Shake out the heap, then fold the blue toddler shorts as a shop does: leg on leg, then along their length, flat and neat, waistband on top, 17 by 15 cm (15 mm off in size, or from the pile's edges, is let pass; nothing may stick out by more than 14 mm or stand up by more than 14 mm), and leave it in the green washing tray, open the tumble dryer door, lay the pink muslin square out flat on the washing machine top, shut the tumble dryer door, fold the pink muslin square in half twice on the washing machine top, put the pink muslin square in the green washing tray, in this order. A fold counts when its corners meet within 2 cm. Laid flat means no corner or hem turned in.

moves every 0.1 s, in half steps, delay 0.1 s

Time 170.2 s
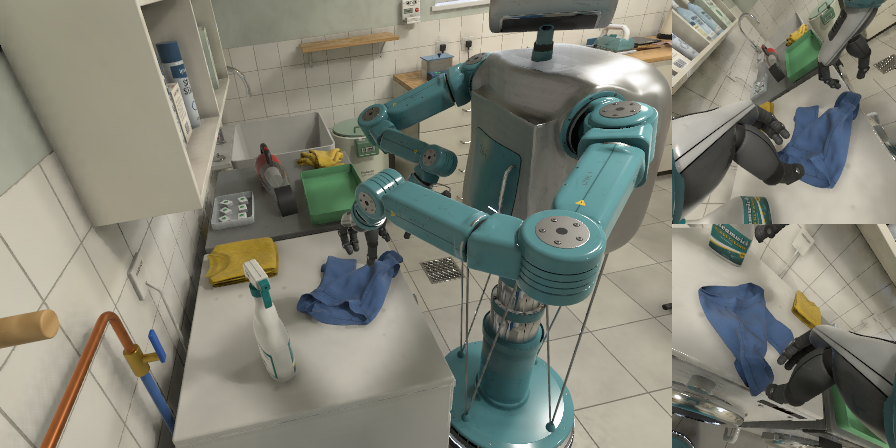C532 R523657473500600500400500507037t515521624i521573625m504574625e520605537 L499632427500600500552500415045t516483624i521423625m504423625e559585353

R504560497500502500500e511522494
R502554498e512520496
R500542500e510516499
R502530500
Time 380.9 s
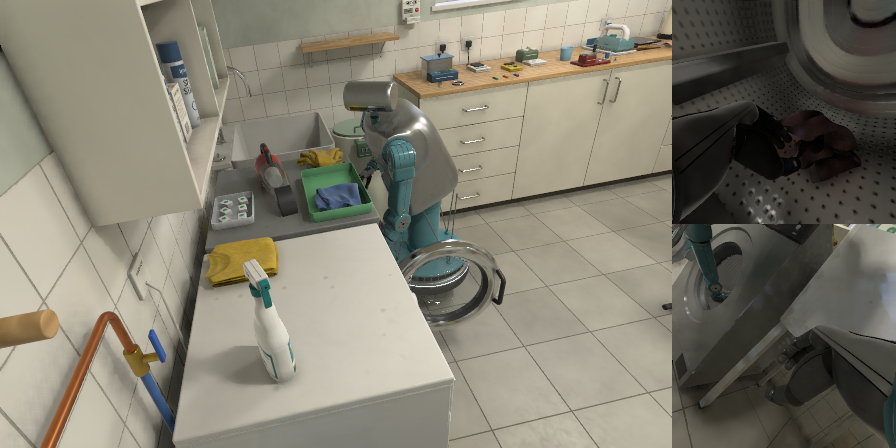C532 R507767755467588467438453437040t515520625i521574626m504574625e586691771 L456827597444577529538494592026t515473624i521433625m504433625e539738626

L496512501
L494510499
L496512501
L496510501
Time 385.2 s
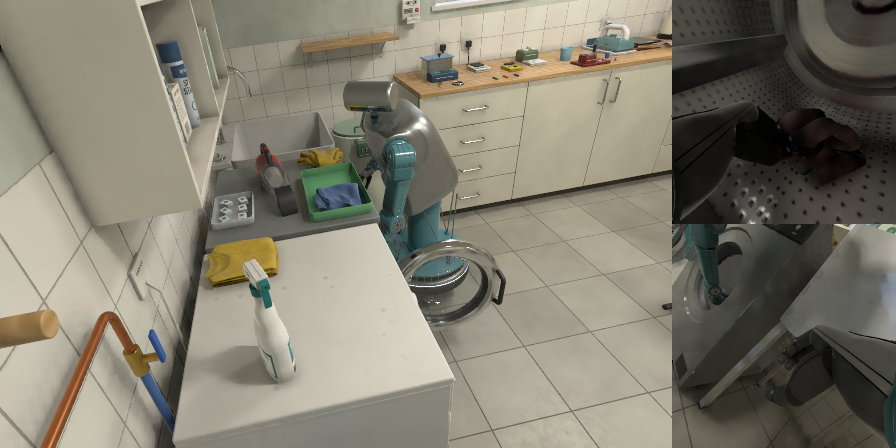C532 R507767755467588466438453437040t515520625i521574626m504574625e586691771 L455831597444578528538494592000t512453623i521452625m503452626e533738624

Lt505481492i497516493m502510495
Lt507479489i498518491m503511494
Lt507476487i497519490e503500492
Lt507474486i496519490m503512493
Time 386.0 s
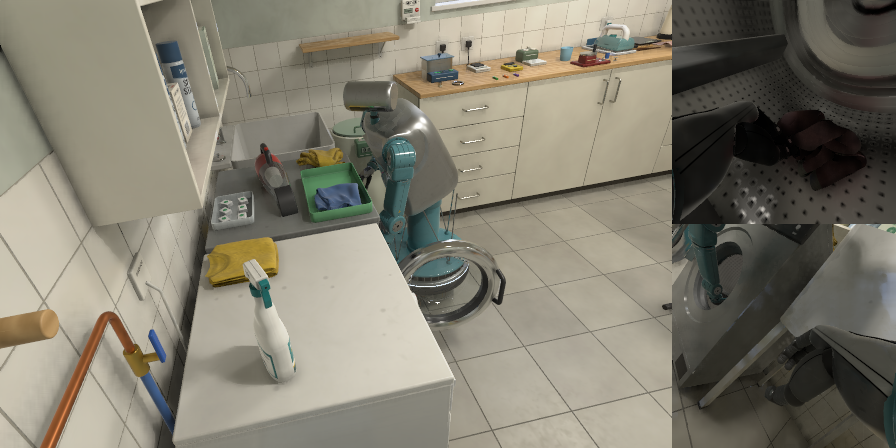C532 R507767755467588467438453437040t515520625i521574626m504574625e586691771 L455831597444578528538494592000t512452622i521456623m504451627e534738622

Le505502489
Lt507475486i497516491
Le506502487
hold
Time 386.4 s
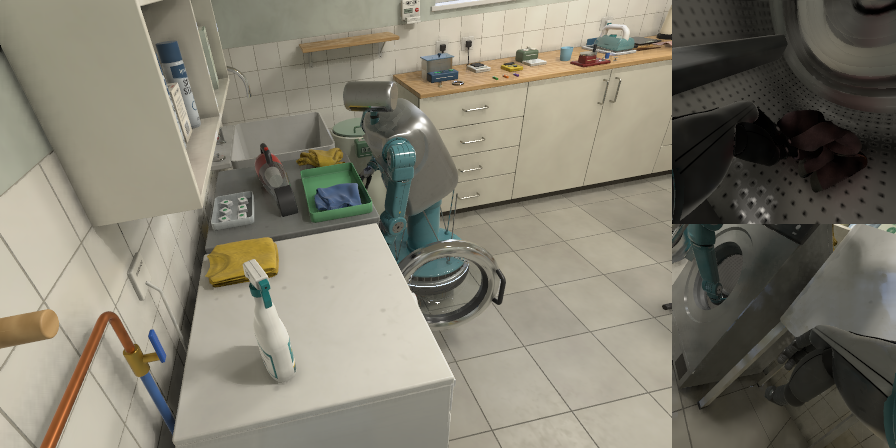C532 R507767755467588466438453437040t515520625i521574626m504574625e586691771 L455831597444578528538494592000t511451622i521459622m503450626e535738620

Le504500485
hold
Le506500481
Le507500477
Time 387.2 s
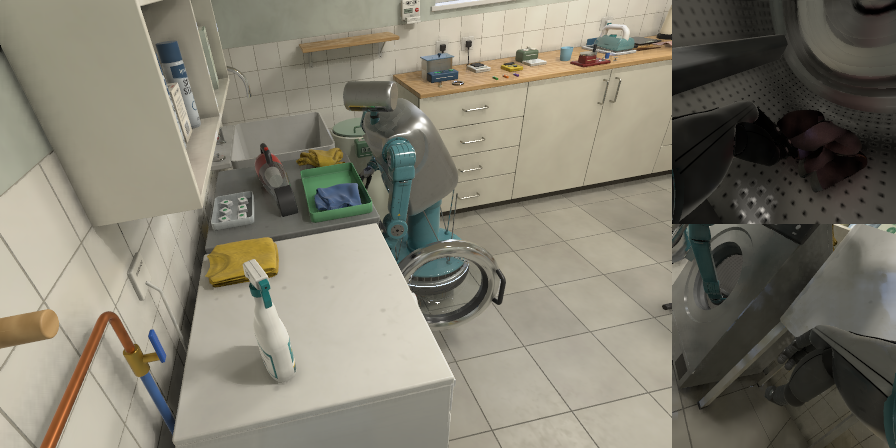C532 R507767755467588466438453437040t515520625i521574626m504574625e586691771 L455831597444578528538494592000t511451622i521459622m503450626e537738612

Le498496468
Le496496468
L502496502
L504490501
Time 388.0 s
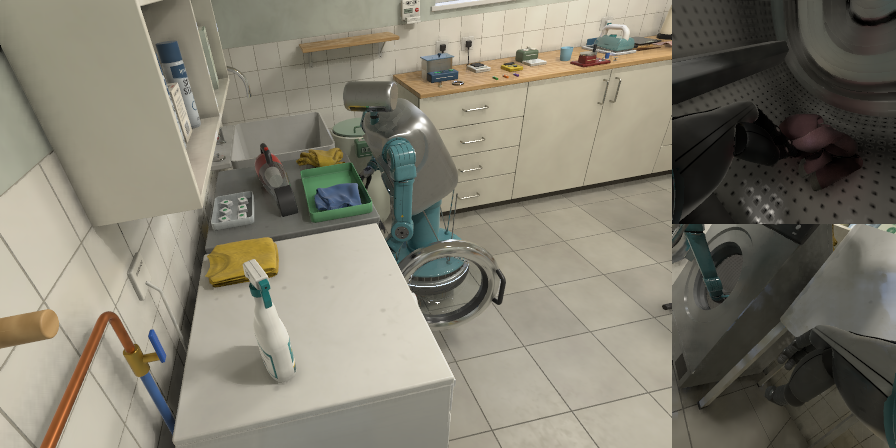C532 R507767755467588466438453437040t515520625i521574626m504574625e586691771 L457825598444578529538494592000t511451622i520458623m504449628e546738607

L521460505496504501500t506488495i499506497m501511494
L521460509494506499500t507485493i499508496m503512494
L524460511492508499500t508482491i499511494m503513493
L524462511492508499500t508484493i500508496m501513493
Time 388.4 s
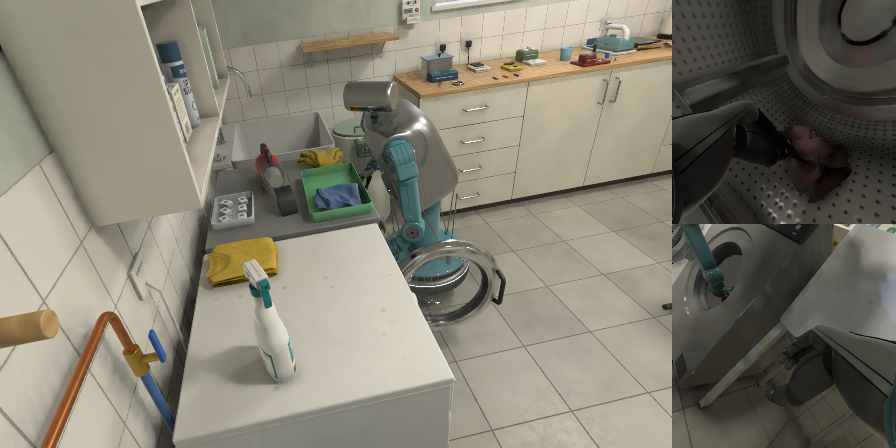C532 R507767755467588466438453437040t515520625i521574626m504574625e586691771 L462817600445579527541497591000t511452622i520460622m506447628e557736602

L526464511492508499500t506488495i499505497m498512493
L526464511492508499500t505490496i499503499
L524468511492508499500t506486494i498504497m501513493
L522472511494506499500t506483493i498506497
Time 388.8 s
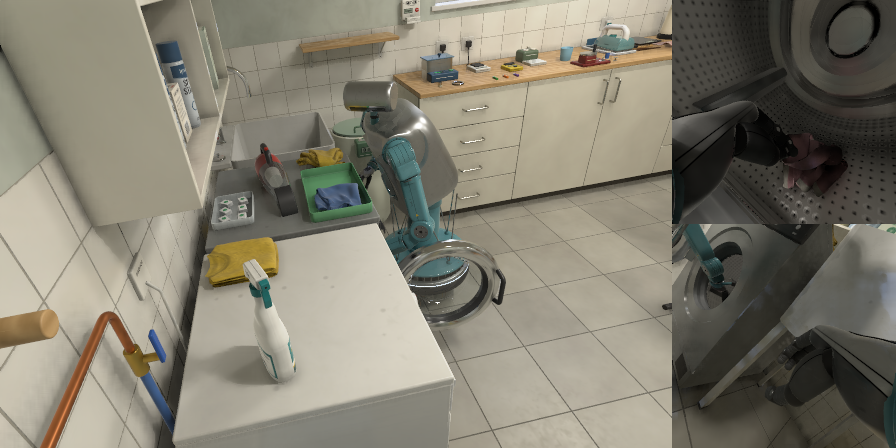C532 R507767755467588466438453437040t515520625i521574626m504574625e586691771 L468809602448581525547502588000t511451622i521460622m502449627e565734598

L517480508496504499500t504506503i500490504m502500498
L511486505m501501498
L506492501498502500500t504506502
Lt504505501i500495501
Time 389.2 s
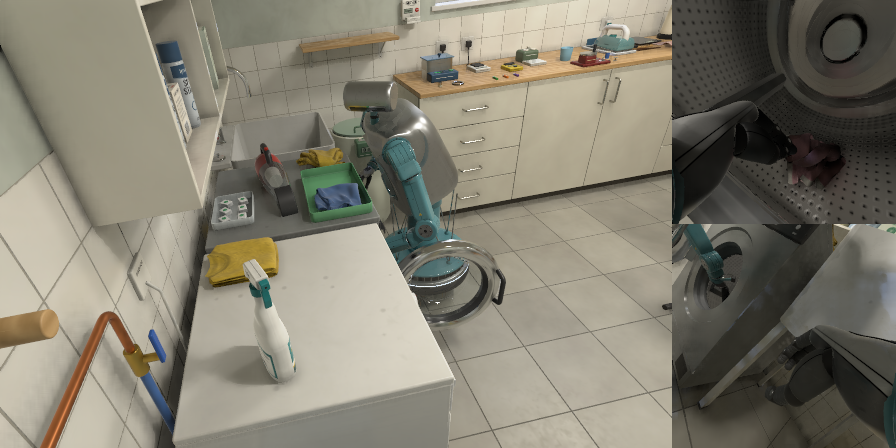C532 R507767755467588467438453437040t515520625i521574626m504574625e586691771 L470806603449582525548504587000t511451622i521455624m504446627e568732597

L500500500t503503500i501497501m500504497
Lt503501500i502498501m500505497
Lt503503501i502495502m500504498
Lt502503501i502495502m500503499
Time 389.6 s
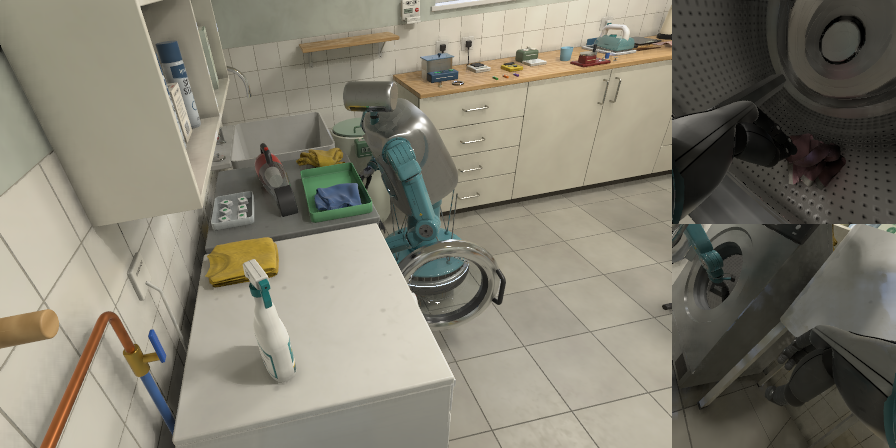C532 R507767755467588467438453437040t515520625i521574626m504574625e586691771 L470806603449582524549504587000t511451621i522455624m503447627e568732597

L498498500t501505501i502494502
L492494501499504504500m500502499
L482486502497506508500
L472480504496510513500t501503501i502495502
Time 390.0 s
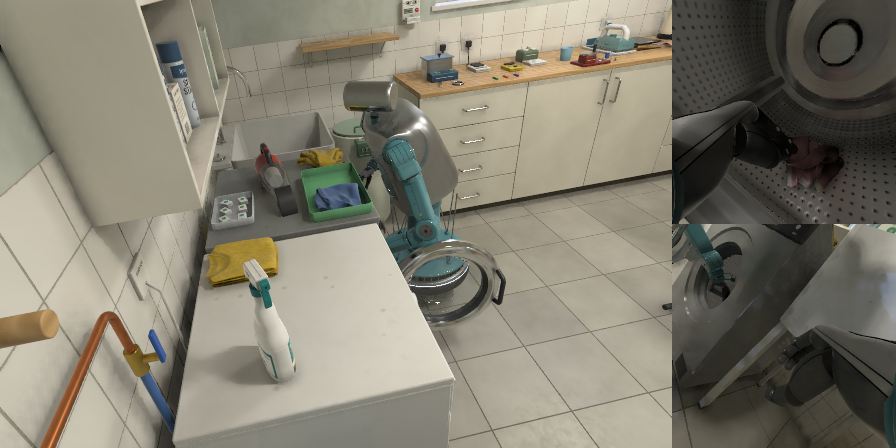C532 R507767754467588467438453437040t515520625i521574626m504574625e586691771 L469805603447581525550507586000t511452621i522456624m502447627e568732597

L465472507492514517500
L461468509491520521500
L458464518489526524500i502496501e493504509
L459462524489530522500e491506511
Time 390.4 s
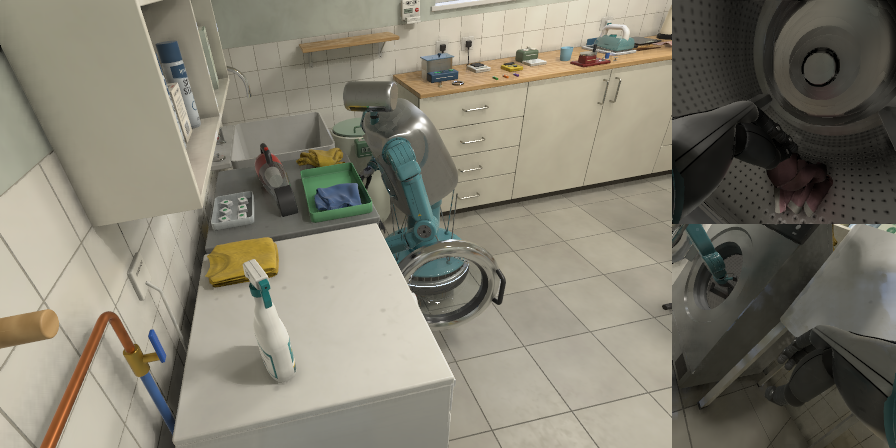C532 R507767754467588467438453437040t515520625i521574626m504574625e586691771 L460798606439575528560520578000t512452621i523453625m502447627e566733597

L460466532487534520500e489506510
L465472537486538516500t500502500e487506508
L473484540483540510500t500502500e487506508
L483494539482542504500e485504506
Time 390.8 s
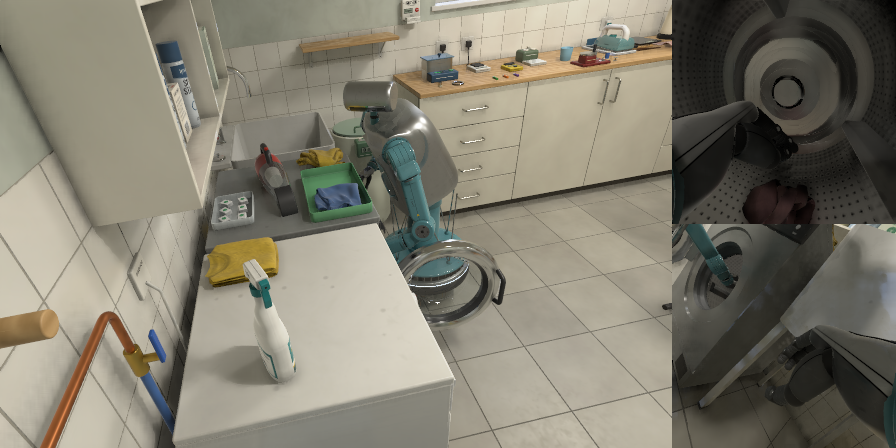C532 R507767755467588467438453437040t515520625i521574626m504574625e586691771 L453792613440571536575535556000t512453621i523454624m503447627e563734599

L491508538479542497500e485504506
L500522530478540489500t500502501e485504506
L509536519476536483500e485506506
L515546506472530475500e485506506
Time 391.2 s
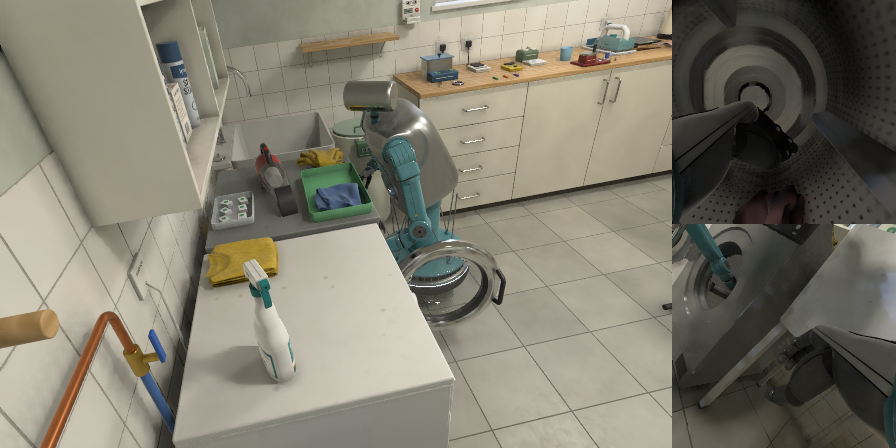C532 R507767754467588467438453437040t515520625i521574626m504574625e586691771 L453796620456580540589536527000t511453621i523454624m503448627e560735600

L521552493472524470500e485504506
L523554479471518468500e485504508
L526552468471514468500e485504508
L529548460469508468500e487504508
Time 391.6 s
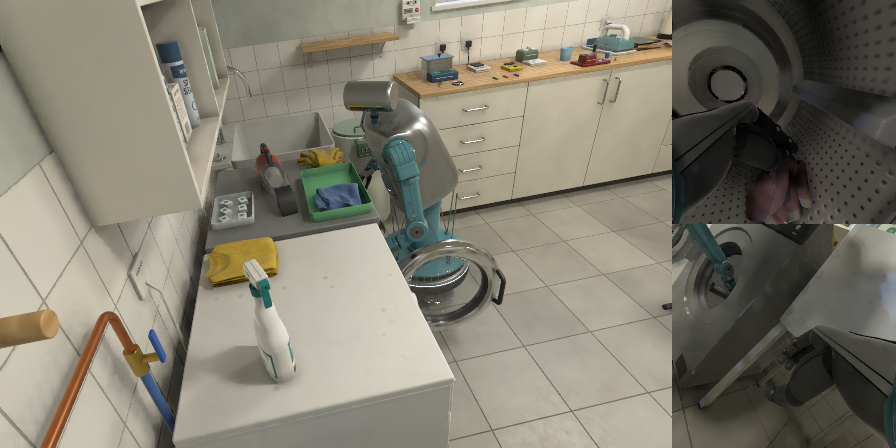C532 R507767755467588467438453437040t515520625i521574626m504574625e586691771 L459808616481594527598518508000t511453621i523454624m503448627e556736602

L528540454472504472500e489502508
L524532452474500473500t499502500i502495501e489502508
L522526457477496477500e491504505
L519518463479496481500
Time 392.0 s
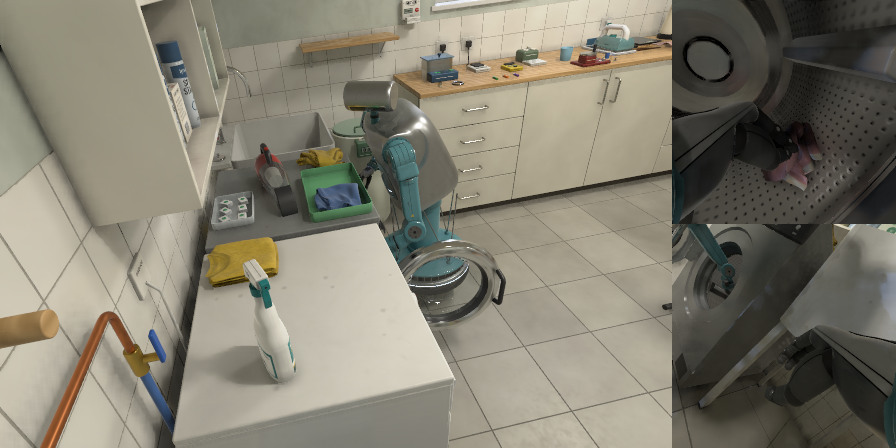C532 R507767754467588467438453437040t515520625i521574626m504574625e586691771 L465816606500600508600500506000t511453621i523454624m503448627e554737603

L514512472486496486500
L507506481491498491500
L505504489
hold
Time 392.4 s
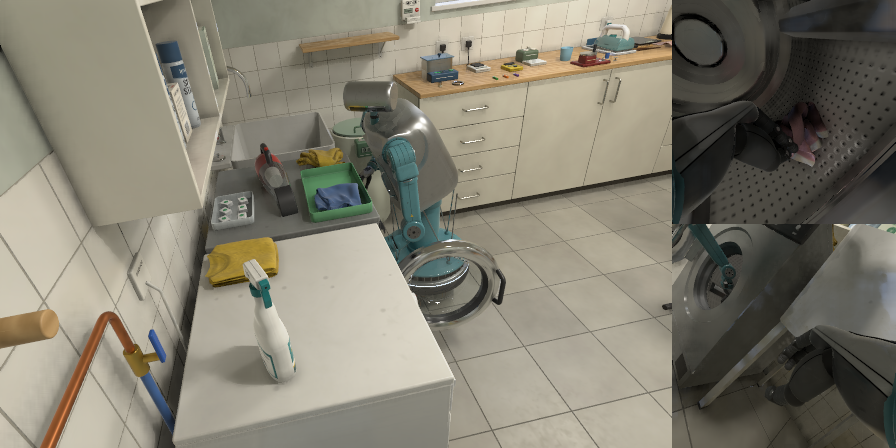C532 R507767755467588467438453437040t515520625i521574626m504574625e586691771 L468817601507600501599493508000t511454620i523454624m503448626e553737603

hold
hold
L500502502500498500500t499504501i502493502m500499500
L500506502500496500500t499514502i503486504m500490501
L502510500498492500500t499524503i503476504m499482501e499500508
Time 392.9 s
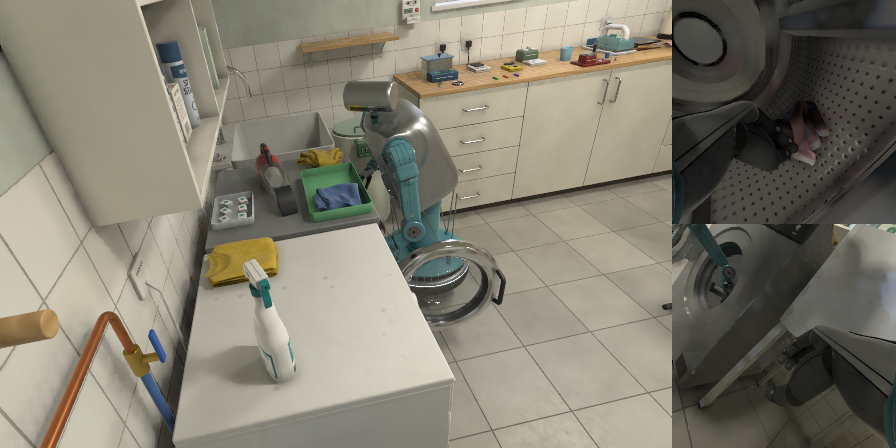C532 R507767755467588467438453437040t515520625i521574626m504574625e586691771 L468818601507600501599493509000t511457621i524451625m502445627e553737604

L502514498498490502500t501525502i501475502m500482500e499500506
L502516500500488502500t502516501i499482500m501487499e497502510
L502518500500486502500i498489498e496504515
L502518500498486502500t502502500i498495498m501497499e494504517
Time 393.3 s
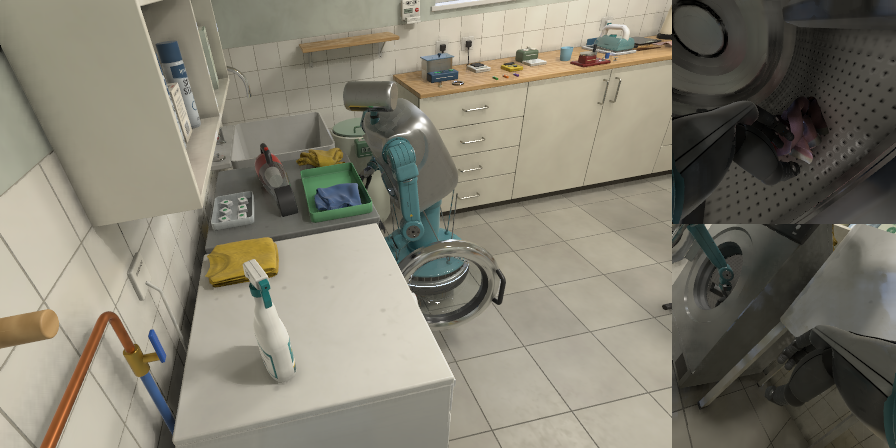C532 R507767754467588467438453437040t515520625i521574626m504574625e586691771 L468821601506600501598494518038t512480623i525427627m503427626e553738606

L502520500498488500500i498499498e492502515
L502520500500492500500t502500501e491502507
L500520500i499501500e490502499
L502520500e490500499
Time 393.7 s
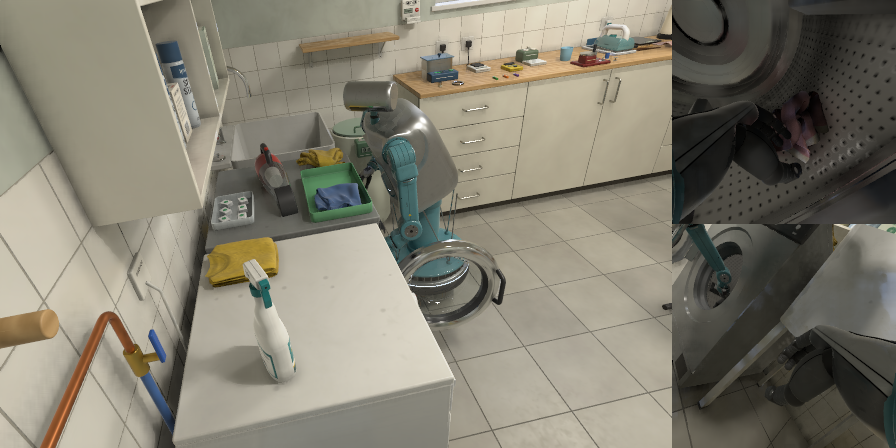C532 R507767755467588467438453437040t515520625i521574626m504574625e586691771 L468826601505600501597495524040t514481624i523426626m503426626e551738608

L500520500t501499500e488500502
L500518500t501499500i499501499m501501499e488500502
L500516500e490502501
L500512500e492500501
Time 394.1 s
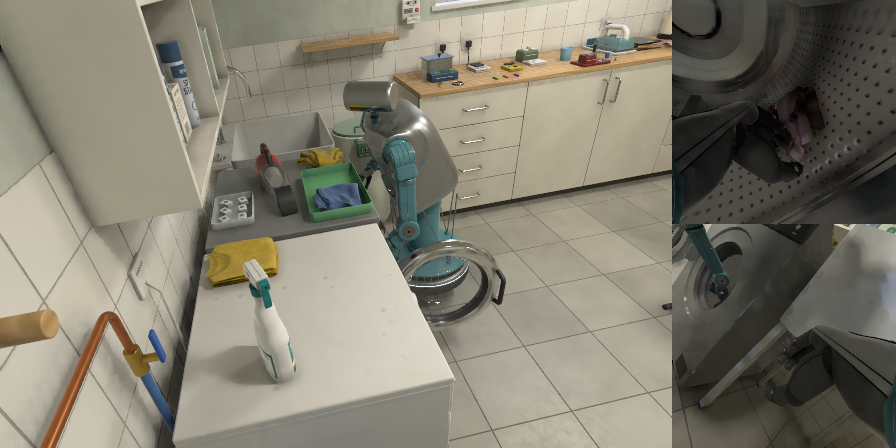C532 R507767754467588467438453437040t515520625i521574626m504574625e586691771 L468829601505600501597495524038t515480624i522427625m504427625e548738608

L500508500
hold
L500502500
hold
hold
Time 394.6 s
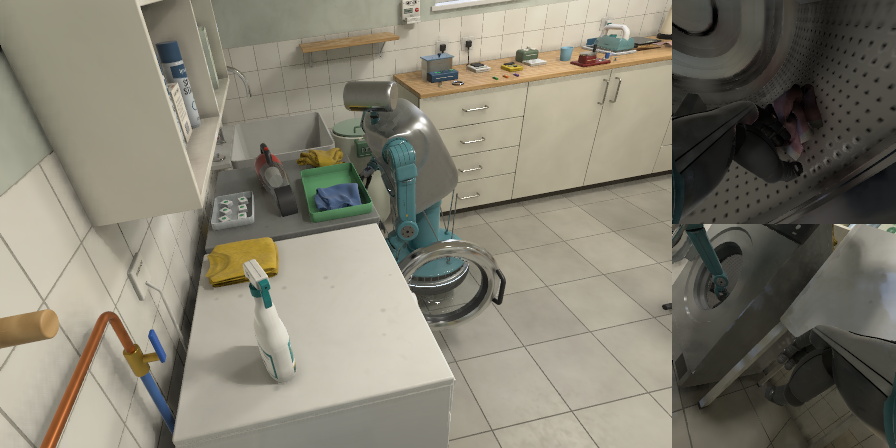C532 R507767755467588467438453437040t515520625i521574626m504574625e586691771 L468831601505600501597495524038t515480624i521427625m504427625e548738608

hold
Li499499500
L500504500
L500506500
L500506500
L500506500
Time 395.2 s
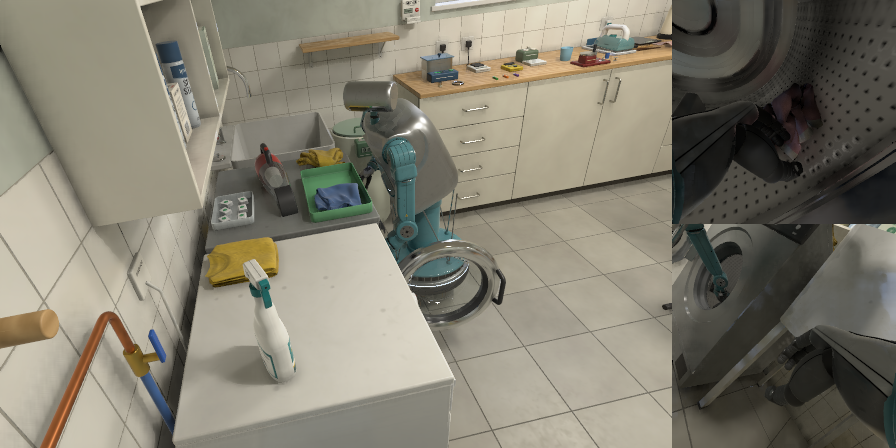C532 R507767755467588467438453437040t515520625i521574626m504574625e586691771 L468831601505600501597495524038t515480624i521427625m504427625e547738609

L500508500i500499501
L500508500
L502508500i501499501
hold
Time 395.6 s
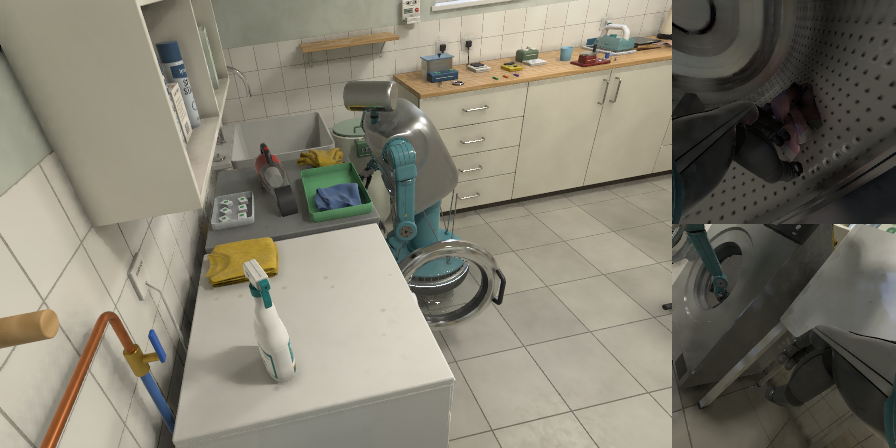C532 R507767755467588466438453437040t515520625i521574626m504574625e586691771 L468832601504600501597496524037t515480624i521429625m504427625e546738609

hold
Li501497500
hold
Li500496500
Li500496501
hold
hold
Li500496501
hold
Li500495501
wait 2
L504508499500500500500i501495501
L504508501499500504500
L506508501497500508500
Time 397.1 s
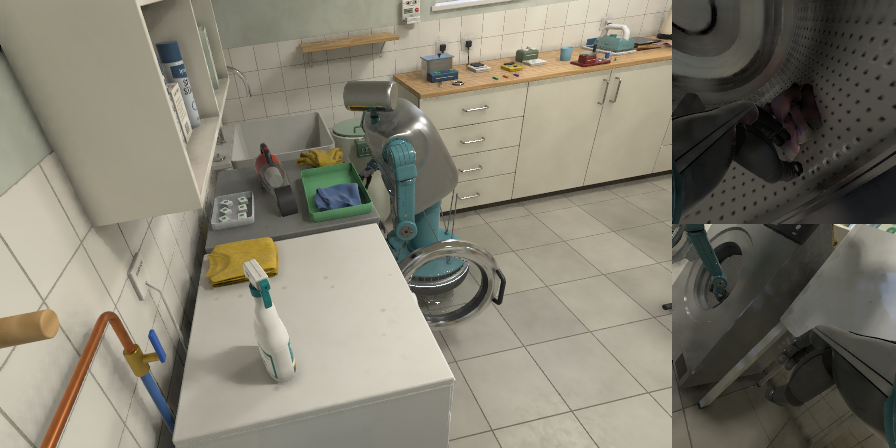C532 R507767755467588466438453437040t515520625i521574626m504574625e586691771 L468832601503600501597497524038t515480624i521427626m504427625e547738609

L506508501497500508500
L504508501499500508500
L504508501499500508500i500497500
L504508501499500508500
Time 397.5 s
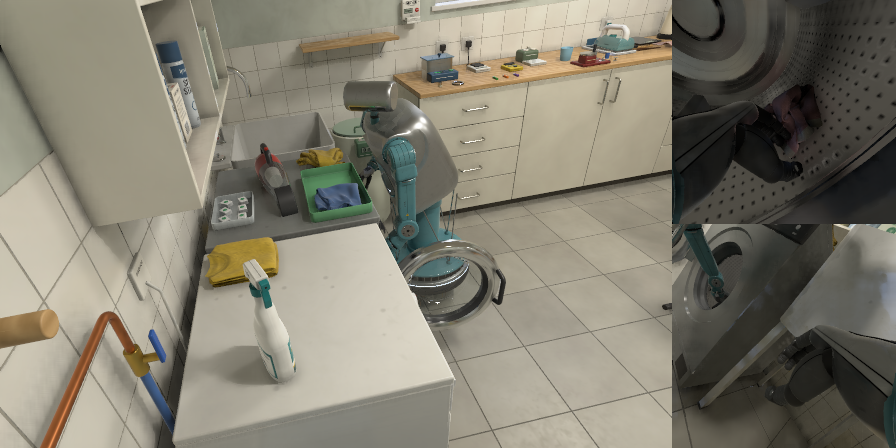C532 R507767755467588466438453437040t515520625i521574626m504574625e586691771 L468832601495600500597505524039t515480624i522425626m504427625e548739611

Li500499500
hold
L504508499i500503500
L502506500t501500501
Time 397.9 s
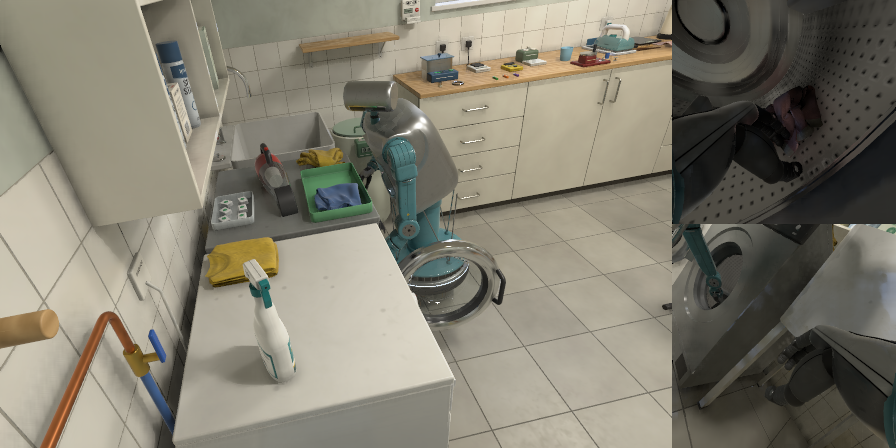C532 R507767755467588466438453437040t515520625i521574626m504574625e586691771 L468832601493600499597507524039t515480624i522424626m504427625e549739611

L502506500498500500500i499504500
Li499503499
hold
Li500500499
Lt501499500
Lt500494500i500504501m500504501
Li500503501
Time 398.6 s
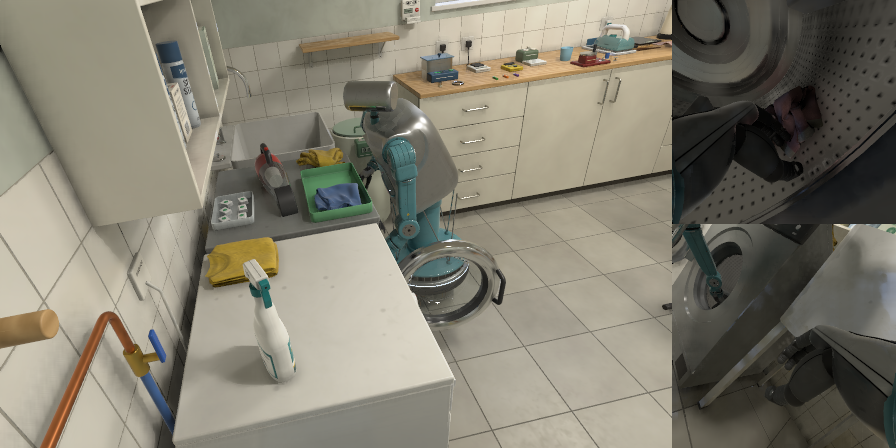C532 R507767755467588466438453437040t515520625i521574626m504574625e586691771 L468832601493600499597507524038t515480625i521427625m504427625e549739612

Li500504500m500504500
L502506500t500493500i500507500m500506500
Lm500506500
L502504500t500493499i500506500
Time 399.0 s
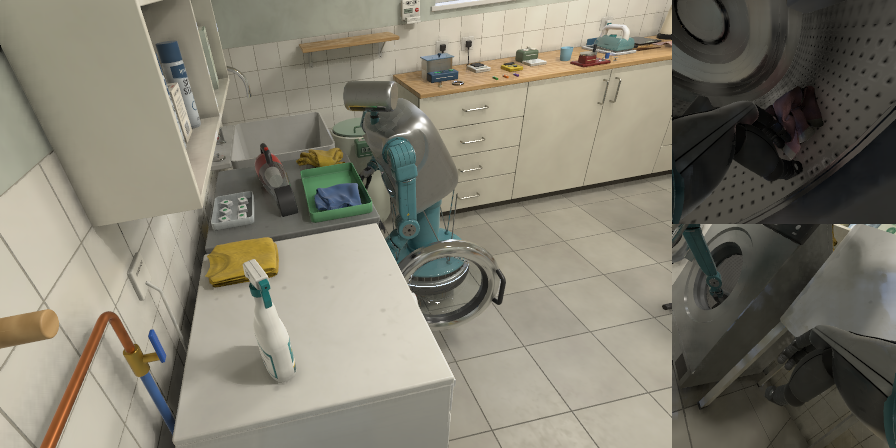C532 R507767755467588466438453437040t515520625i521574626m504574625e586691771 L468832601493600499597507524029t515477625i521433626m504433626e549739612

Lt500492499i500507499m500506499
Li500506500m500506500
Lt500495500i500506500
Lt500496500i500505500m500505500
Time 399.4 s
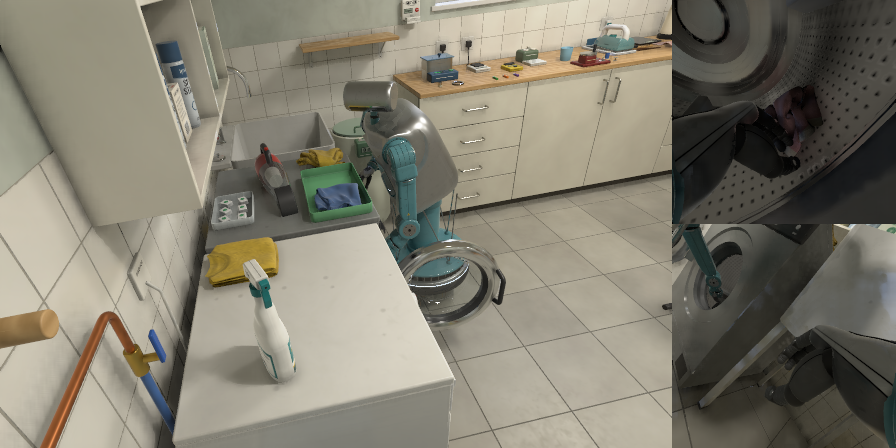C532 R507767755467588466438453437040t515520625i521574626m504574625e586691771 L469832601493600499597507524015t515471624i521441626m504440625e549739612

Lt500495500i500506500m500506500
Lt500494500i500506500
Lt500494500i500506500m500505500
Lt500494500i500507499m500506500
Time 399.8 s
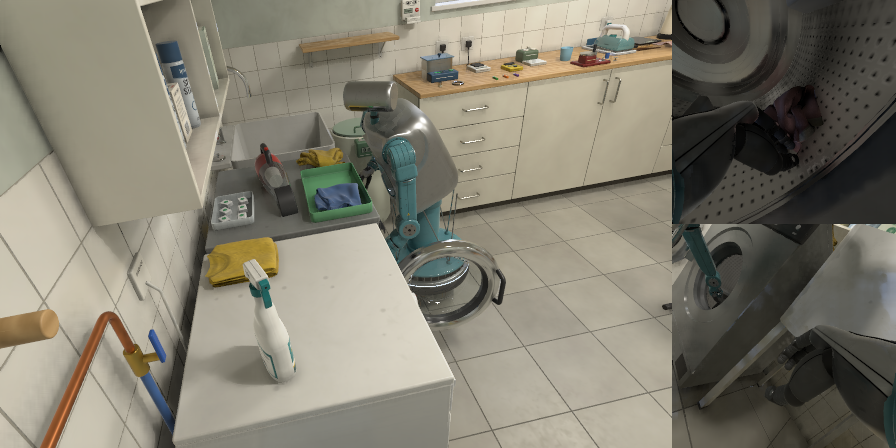C532 R507767755467588466438453437040t515520625i521574626m504574625e586691771 L469832601493600499597507524004t515466625i521447626m504446626e549739612

L498504500t500494500m500506500
L498506500t500494500m500505500
L500506500t500492499
Lt500491499
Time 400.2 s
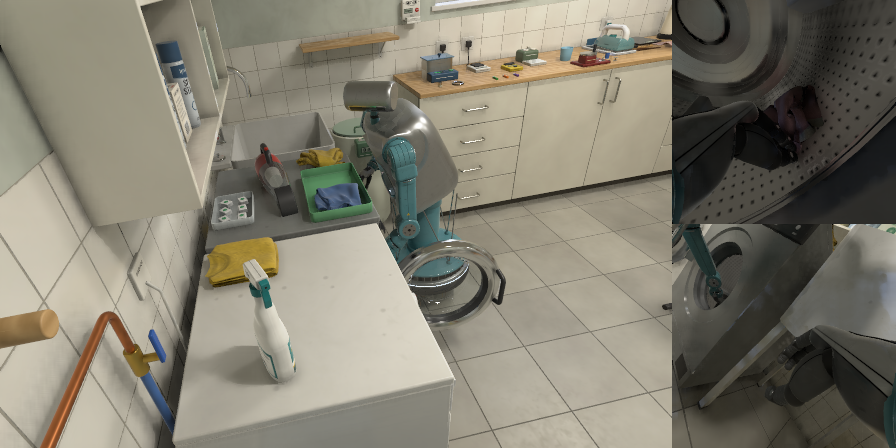C532 R507767755467588466438453437040t515520625i521574626m504574625e586691771 L468832601493600499597507524000t515463626i521451625m504452626e549739612

Lt501491498
Lt501489496i499505498m500504498
Lt503477490i498513494m500508495
L500504500t504467483i498520490m501511493
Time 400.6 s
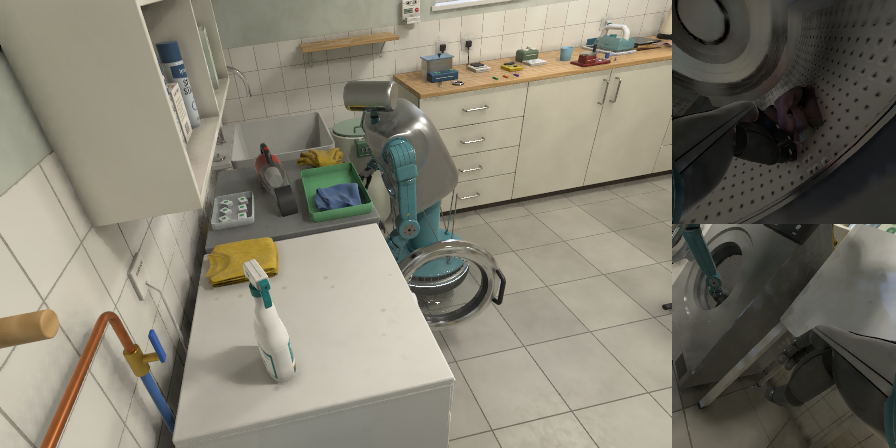C532 R507767755467588466438453437040t515520625i521574626m504574625e586691771 L468832601493600499597507524000t515459625i521450625m504453626e549739612

Lt505466483i499522489m501511493
Lm502509494
L500504500t505469484
L500506500
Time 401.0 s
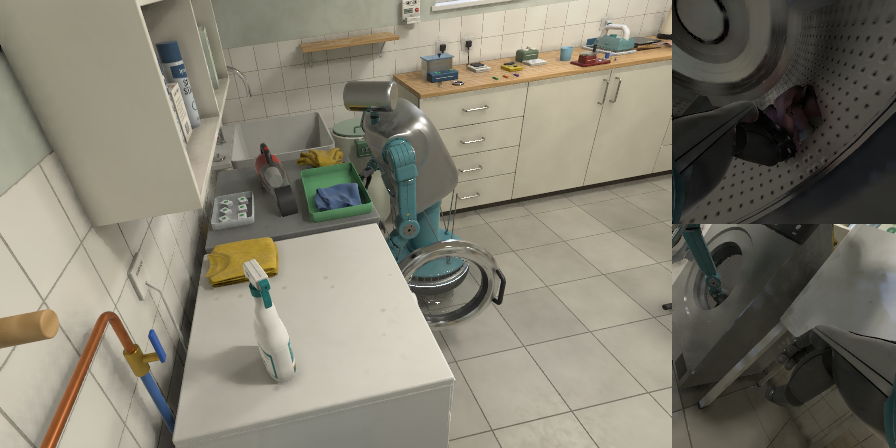C532 R507767755467588466438453437040t515520625i521574626m504574625e586691771 L468833601493600499597507524000t515456624i521450625m505455625e549739612

L500508500
hold
hold
L502506500
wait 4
L500500500
L500498500
L500494500
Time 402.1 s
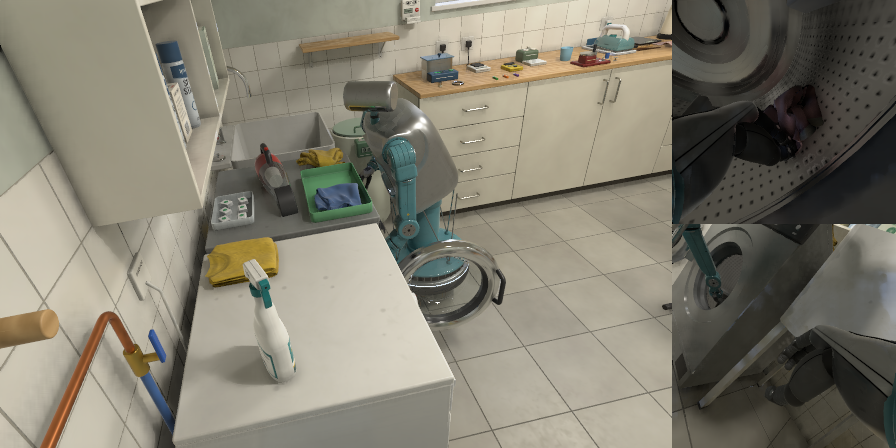C532 R507767755467588467438453437040t515520625i521574626m504574625e586691771 L468833601493600499597507524000t515456624i521450625m505455624e549739612

L500488500
L498482500
L498480500
L498480500
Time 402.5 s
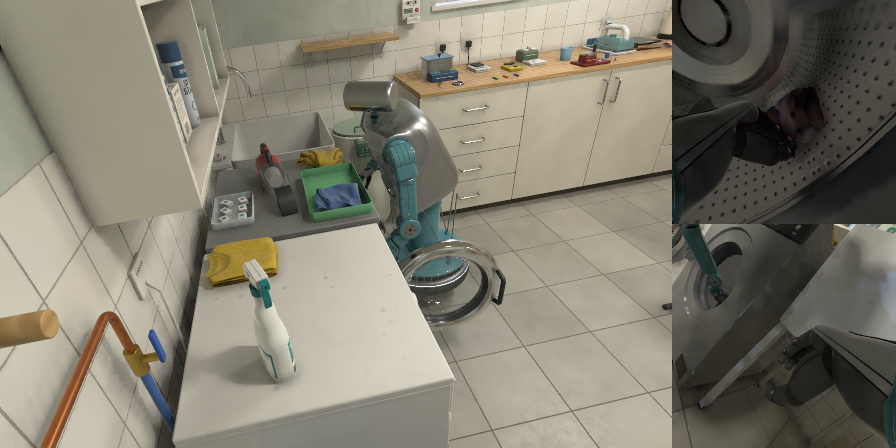C532 R507767754467588467438453437040t515520625i521574626m504574625e586691771 L468830601493600499597507524000t515456624i521450625m505455624e551739612

L498482500t501499500i500501500m499496501
L496484499
L496486499
L498488500500500498500t501494498i499505498m500500499
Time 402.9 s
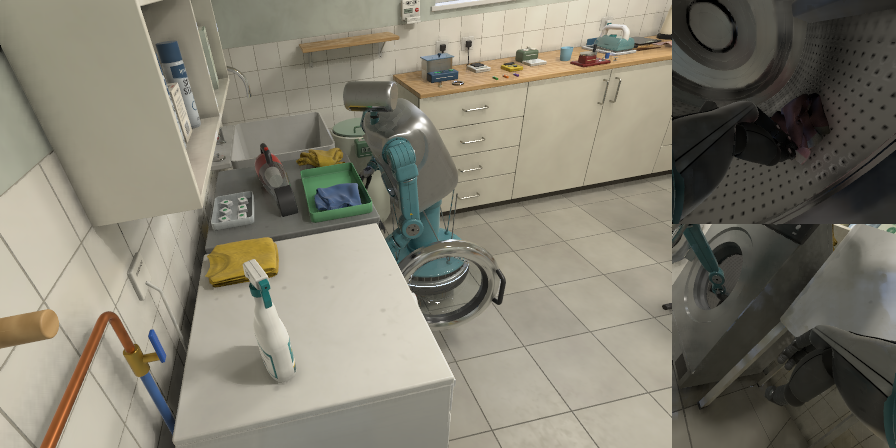C532 R507767755467588467438453437040t515520625i521574626m504574625e586691771 L467826601493600499597507524000t515458625i522448626m504451625e553738611

L500492500
L500496500
Lt500495498i499504498
Lt500499499i500502499m500499500
